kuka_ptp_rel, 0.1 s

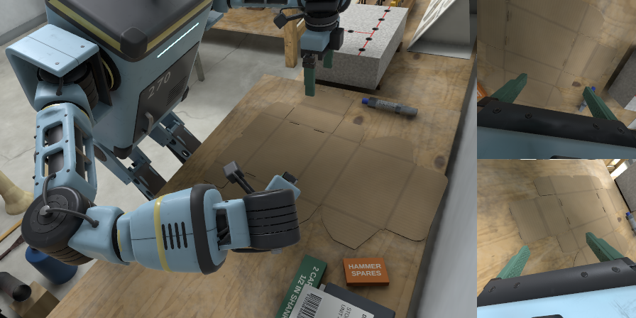R joints 105 50 -71 80 122 -97 44, 509 -255 115, -37 56 -74, 29 83 49, 110. L joints 113 19 -63 97 86 -116 75, 494 74 197, 0 0 -100, 0 100 0, 110. Torso joints 366. Base. Camera 726 -612 658, -42 58 -70, 87 47 -14

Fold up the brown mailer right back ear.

R: PTP_REL {A1 3.09, A2 -2.87, A3 -3.25, A4 -1.60, A5 0.13, A6 -1.29, A7 0.34}
L: PTP_REL {A1 0.20, A2 -0.05, A3 0.09, A4 -0.05, A5 0.10, A6 -0.12, A7 0.04}
SET_torso({t1 -1.3})
